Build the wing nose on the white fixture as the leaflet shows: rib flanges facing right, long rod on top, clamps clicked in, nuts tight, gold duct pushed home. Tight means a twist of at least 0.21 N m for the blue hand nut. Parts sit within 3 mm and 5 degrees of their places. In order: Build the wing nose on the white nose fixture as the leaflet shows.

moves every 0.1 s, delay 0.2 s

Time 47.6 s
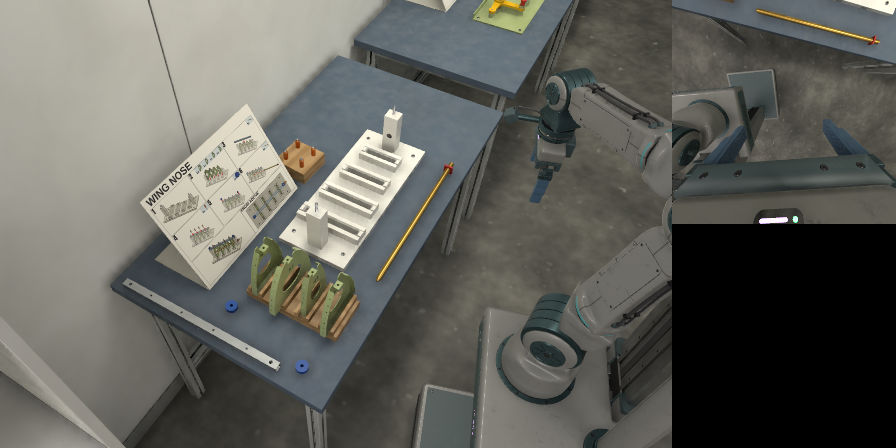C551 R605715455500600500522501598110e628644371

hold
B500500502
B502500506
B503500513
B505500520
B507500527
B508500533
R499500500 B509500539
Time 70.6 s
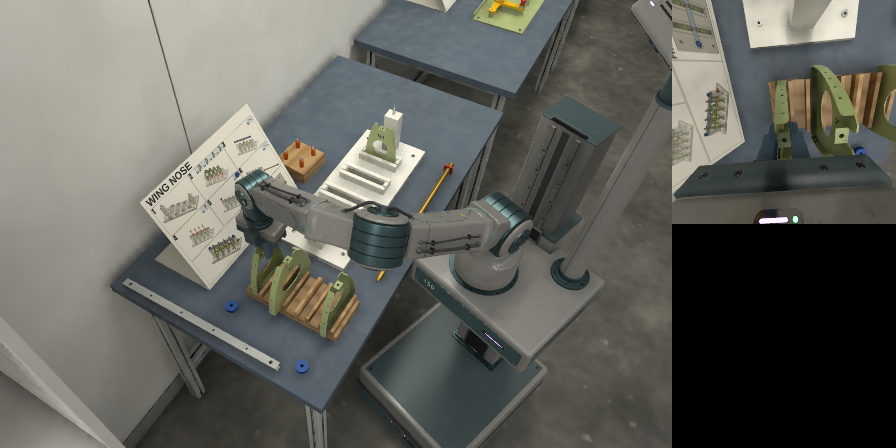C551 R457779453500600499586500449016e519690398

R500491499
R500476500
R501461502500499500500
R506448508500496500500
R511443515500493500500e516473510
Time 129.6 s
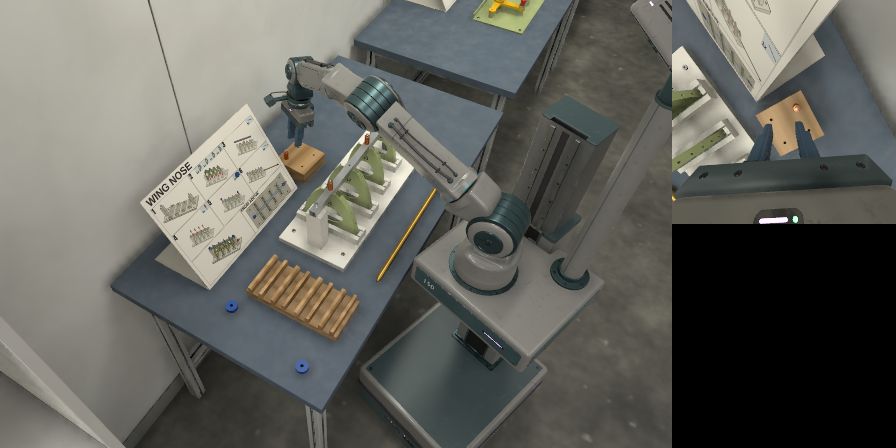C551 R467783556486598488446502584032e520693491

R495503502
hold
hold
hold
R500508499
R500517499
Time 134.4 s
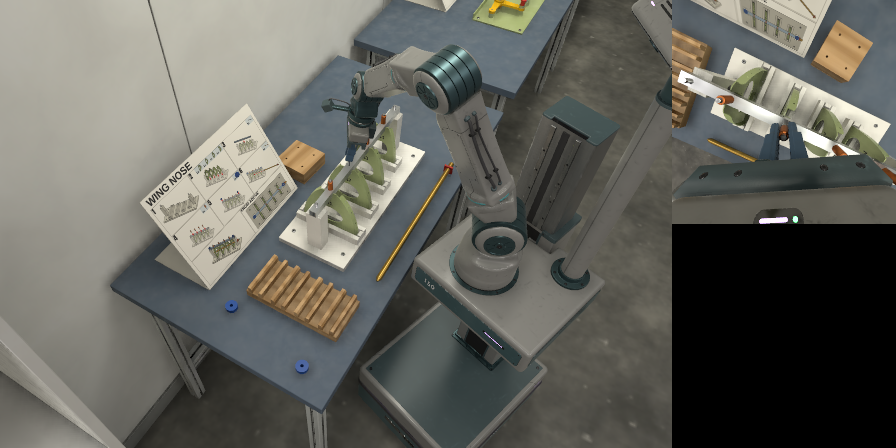C551 R509762519481598499500501600012e549651456

R500516500
R500517499
R500512500
R500508500
hold
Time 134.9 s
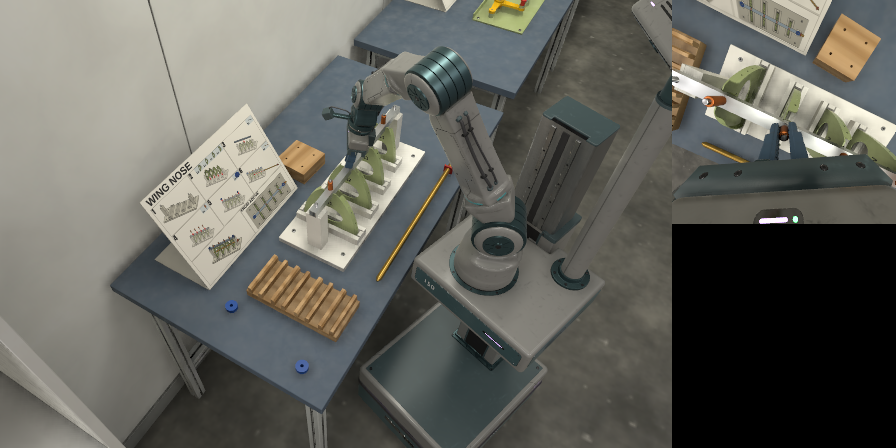C551 R509768519480598499500501600013e546653458

hold
R500504500500500499520
R500500500
hold
hold
R501499500
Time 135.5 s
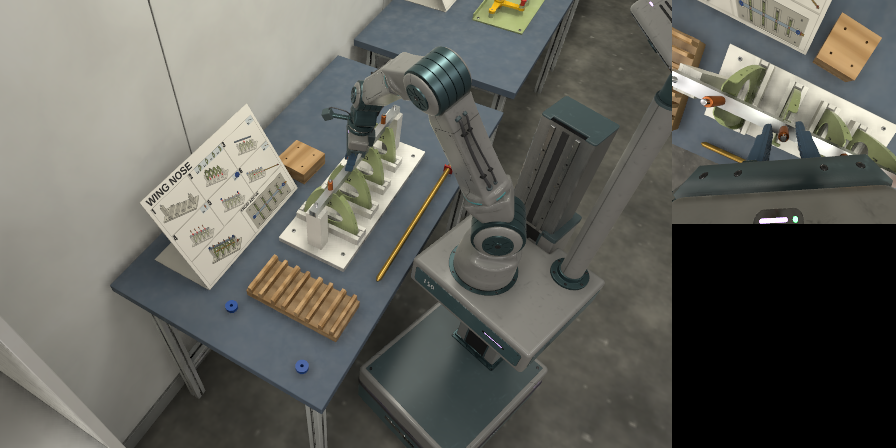C551 R509768519481598499500501600032e546653458

R500498500
R500494500
R500489500
R500476500
R500465498
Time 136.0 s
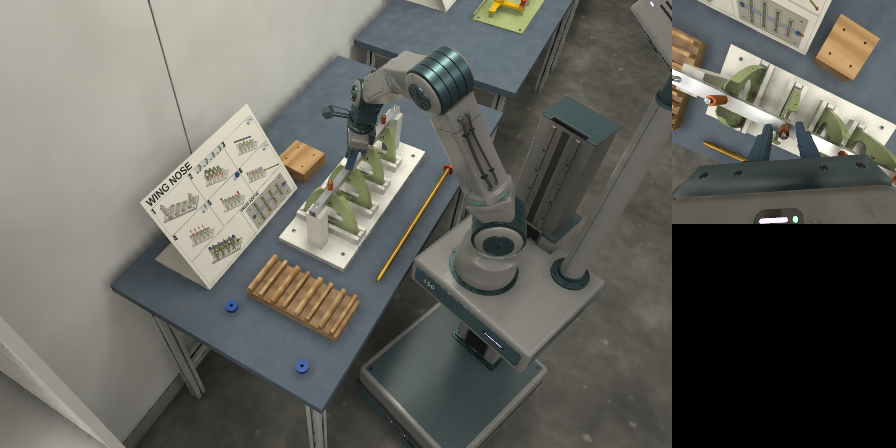C551 R509766519481598499500501600032e546652458

R498463490501498500500
R496470480501496499500
R492482464501492498500
R488494451502489498500
R486504442502486498500
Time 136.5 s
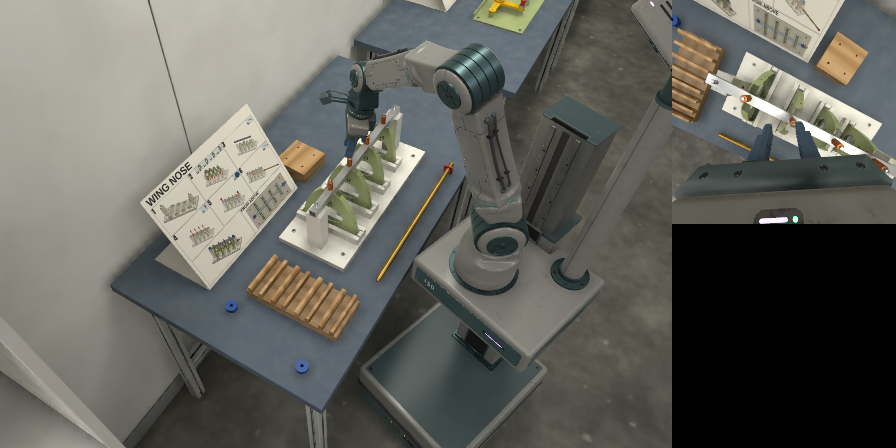C551 R508750513482598500496499600032e557647451

R486511439502485497516
R486518440502486497500
R485524440502486497500
R486528441501486498500
R486529442501486498500
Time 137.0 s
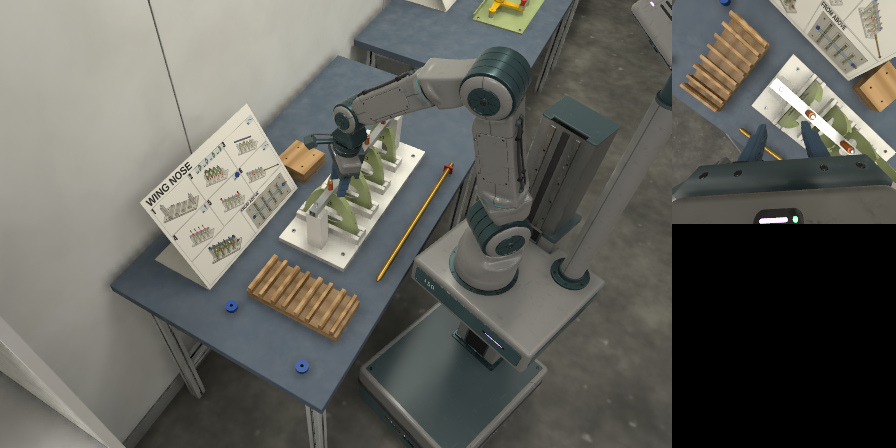C551 R501755483486599500471496596048e567644444

R487529442501487498500
R487530441501487498500e475510474
R487530441501486497500
R486529442501486497500
R486529443501486498500
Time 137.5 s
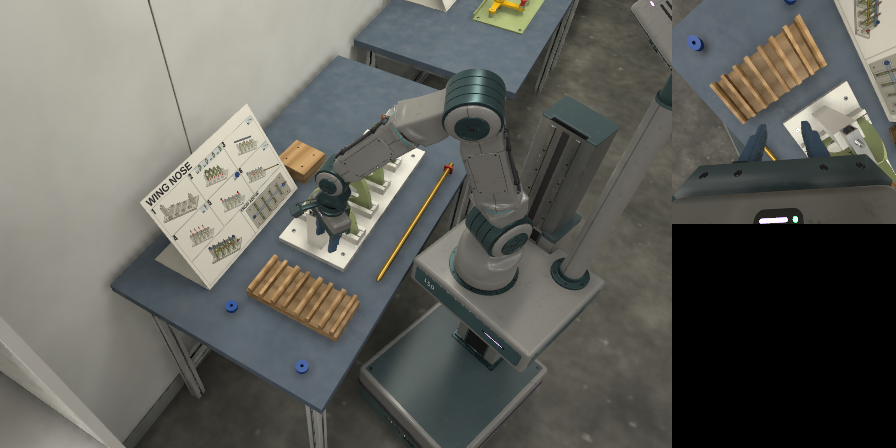C551 R494771452491600500448495585048e557647434

R487529442500486498500
R487529441500486498500
R486529442500487498500
R487529442500487498500
R487529443500487498500
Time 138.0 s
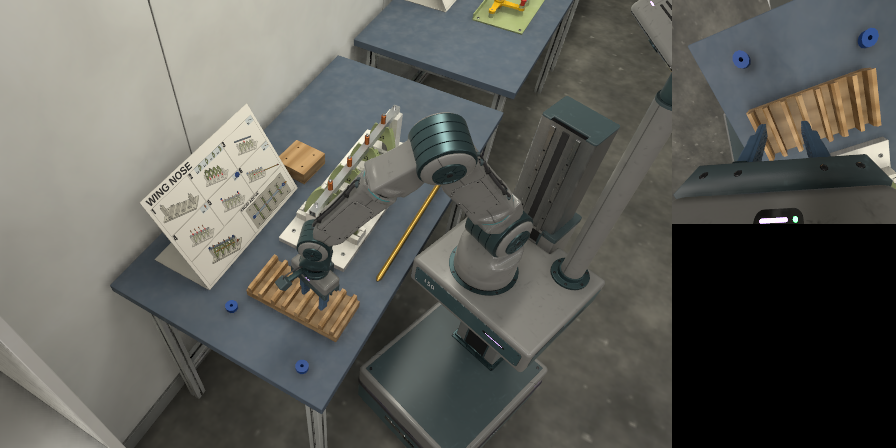C551 R487786421496600500428497569048e543656418

R488526448500487498500
R490522456500489498500
R494514471499493499500
R496508485499497500500
R498502495
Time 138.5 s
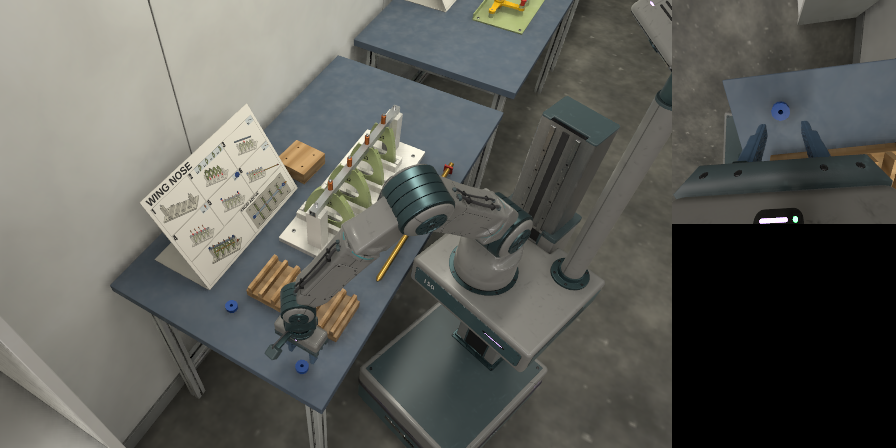C551 R481800394500600501414500552048e534670402

hold
hold
R500500501
hold
hold
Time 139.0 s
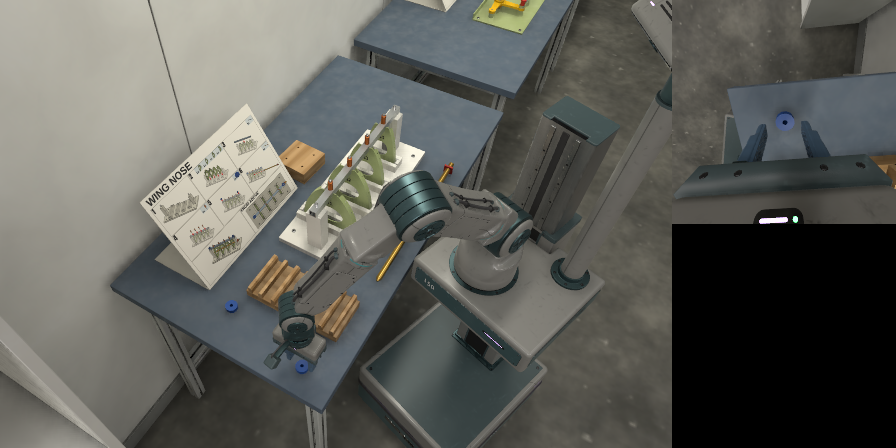C551 R481801392500600500414500550048e533672401

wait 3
R500510501e496507495
R500520502
R500525502
R500521501
R501512500
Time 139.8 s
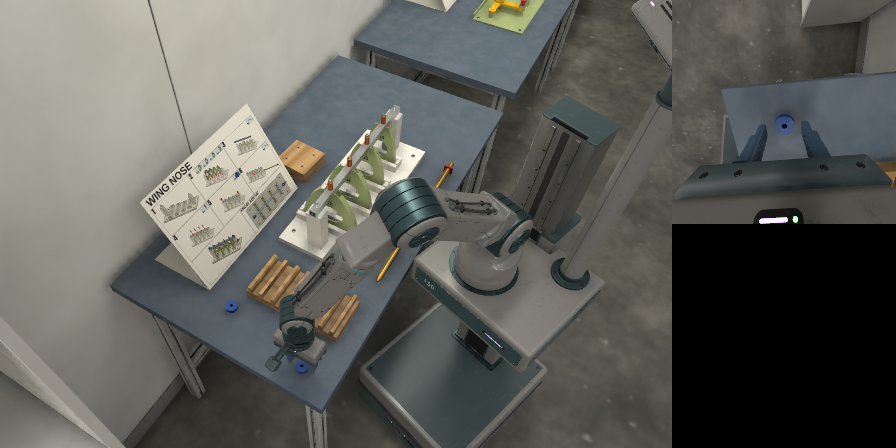C551 R481807392500600500414500550048e531674399

R500504500
hold
R500500500500499500460
R500500500500499500460
R500500500500500500463
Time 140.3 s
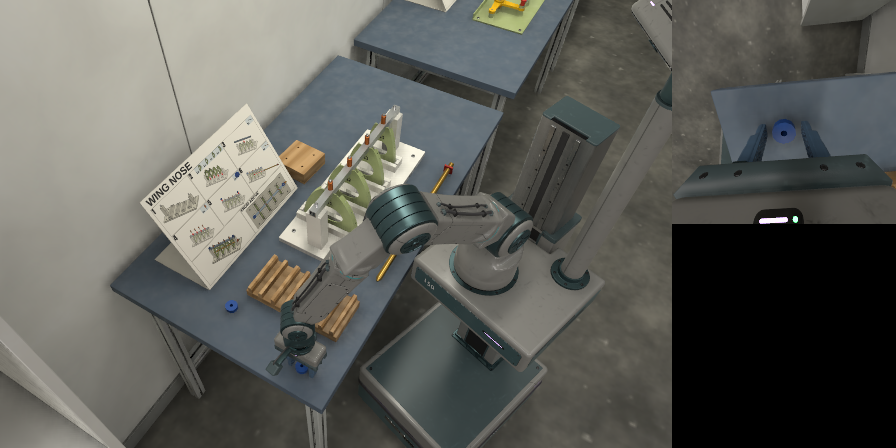C551 R481811393500600500414500550048e527678399

hold
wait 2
R500497500
R500492503500499500500
R501480512500495500500
R502468524500491500500
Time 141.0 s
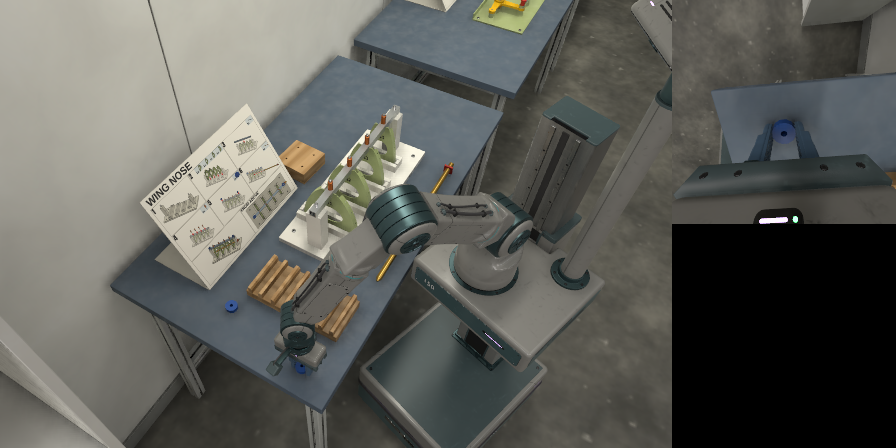C551 R481811393500600500414500550030e528678399

R503460538500486500500
R504457548501482500500
R504457553501480500500
R505458555501480499500
R505458555500480499500
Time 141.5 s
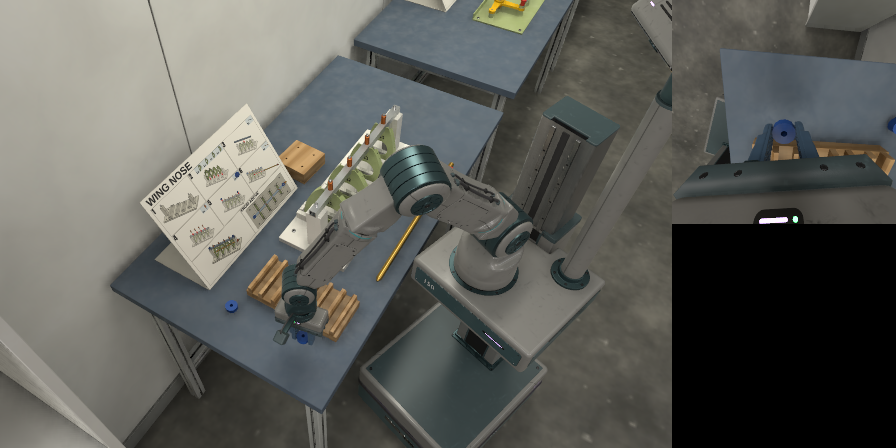C551 R482794407499600500405500532030e534664412

R505458555500479500500
R505458555501479500500
R504458555501480500500
R504460555501479499500
R505464557500478499500
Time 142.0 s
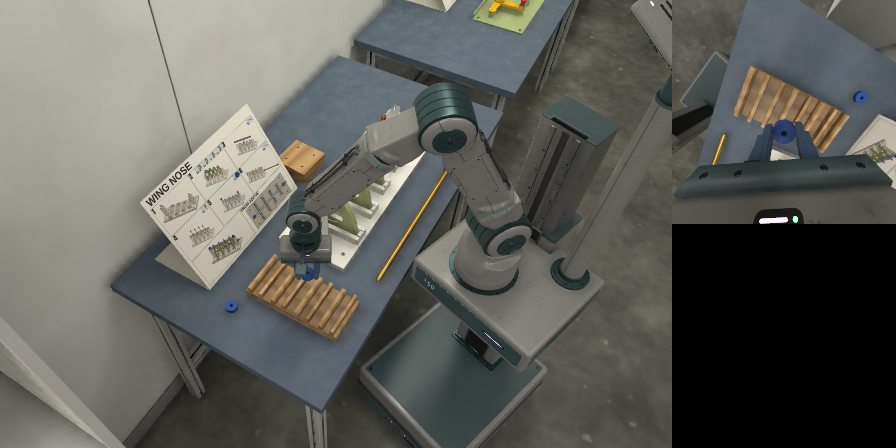C551 R484772436499600500400499494030e547651433

R505473561500477500500
R505482563501476500500
R505494558501478500500
R504503549501481500500e491504513
R503510532500487500500
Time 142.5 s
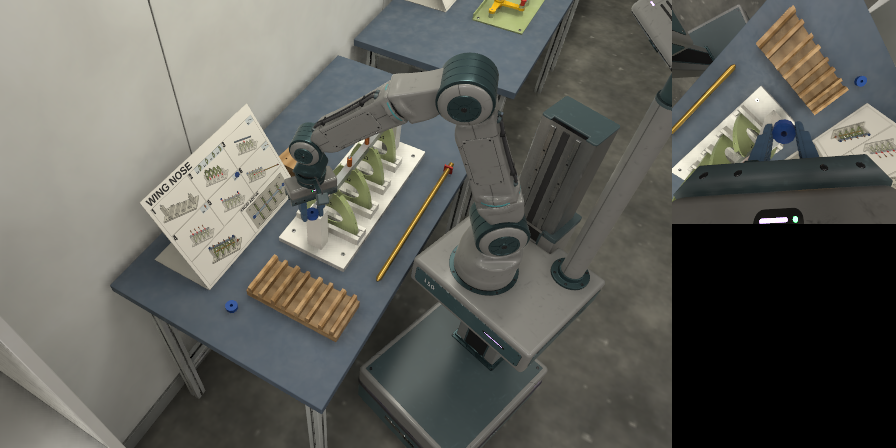C551 R487755467500600500411500455030e556647446

R501512516500493500500
R500508506
hold
R500500500
hold
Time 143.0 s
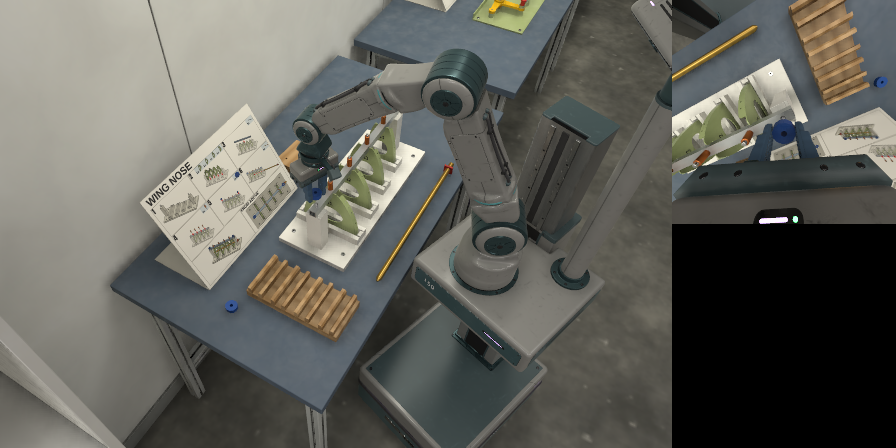C551 R488759483500600500422500438030e551649450

R500501500
R501506500
R501512500
R501513500
R501511500
R500508500
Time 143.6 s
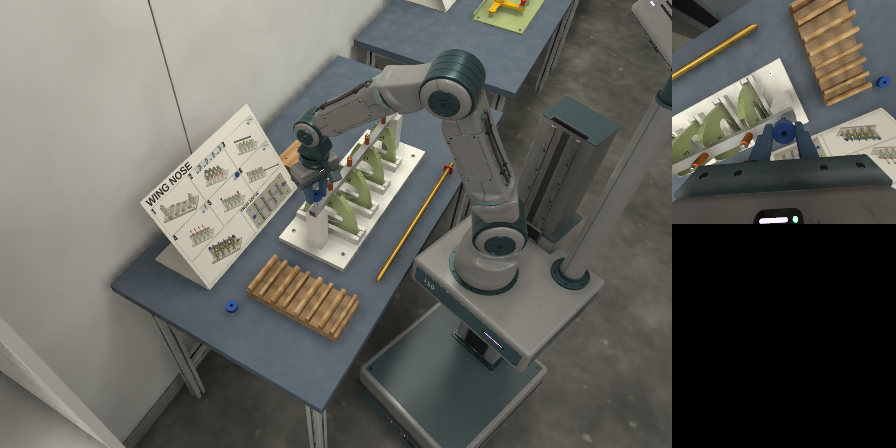C551 R488762483500600500422500438030e550649451

R500507500
R500508500
R500507500
R500504500
hold
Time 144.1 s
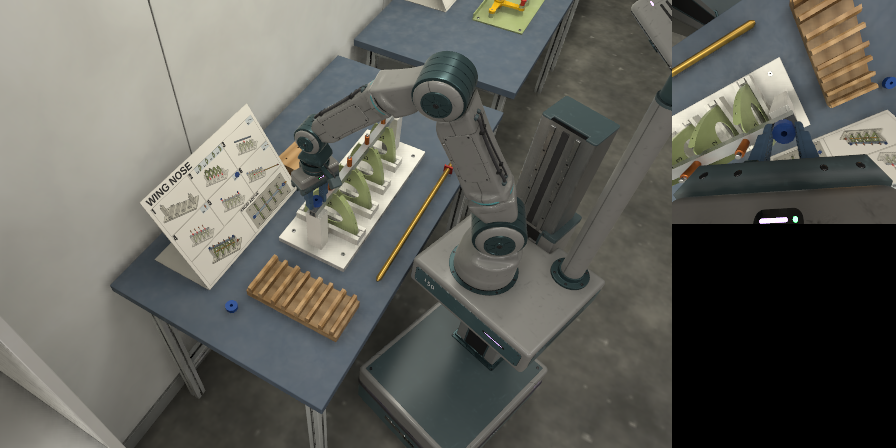C551 R488767483500600500422500438030e547651451

hold
R501501500500522500500
R501501500500545500500
R501501500500557500500
R501501500500559500500
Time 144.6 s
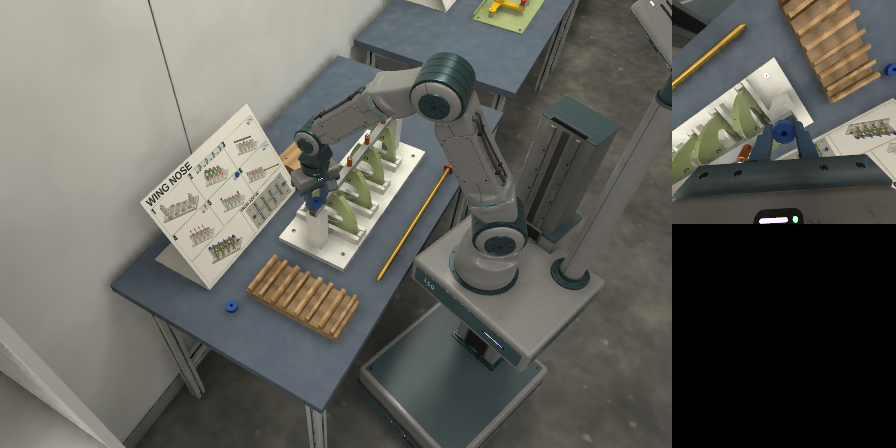C551 R488767483500600500411500455030e547651451

R501501499500561500500e492503484
R501501499500561500500
R501501499500561500500
R501501499500562500500
R501501499500562500500
